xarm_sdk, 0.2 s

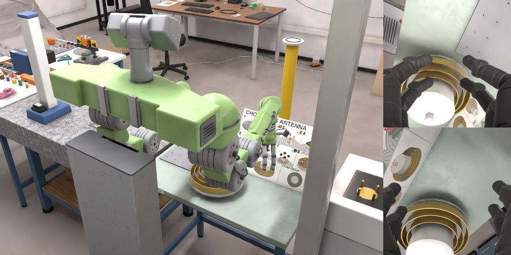R 641 -104 181, 0 0 -100, -79 -62 0, 122, tips 19 -69 147, 18 69 147, -18 69 147, -18 -69 147. L 529 258 198, 0 -1 -100, 92 39 0, 39, tips 18 28 146, 18 -28 147, -18 -28 147, -18 28 147. Base. Camera -641 -668 1139, 69 52 -50, 59 -81 -2
right.set_servo_cartesian([640.9, -103.7, 180.6, -180.0, 0.0, -51.9])
right.set_gripper_position(825)
right.move_thumb(19.0, -69.5, 146.8)
right.move_index(18.4, 68.9, 147.0)
right.move_middle(-18.4, 69.2, 147.0)
right.move_ring(-18.4, -68.8, 146.7)
left.set_servo_cartesian([529.1, 258.4, 197.9, -179.9, 0.3, 113.0])
left.set_gripper_position(265)
left.move_thumb(18.3, 27.7, 146.2)
left.move_index(18.4, -27.7, 146.6)
left.move_middle(-18.4, -27.6, 146.6)
left.move_ring(-18.4, 27.6, 146.5)
base.move(0.0, 0.0, 0.0)

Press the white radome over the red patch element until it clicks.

right.set_servo_cartesian([640.9, -103.2, 180.5, -180.0, 0.0, -51.9])
right.set_gripper_position(823)
right.move_thumb(19.0, -68.8, 146.8)
right.move_index(18.4, 68.8, 147.1)
right.move_middle(-18.4, 68.3, 147.1)
right.move_ring(-18.4, -68.7, 146.8)
left.set_servo_cartesian([520.8, 306.7, 194.4, -180.0, 0.0, 113.1])
left.set_gripper_position(268)
left.move_thumb(18.3, 27.4, 146.2)
left.move_index(18.4, -27.6, 146.7)
left.move_middle(-18.4, -27.3, 146.8)
left.move_ring(-18.4, 27.3, 146.7)
base.move(0.0, -0.1, 0.0)
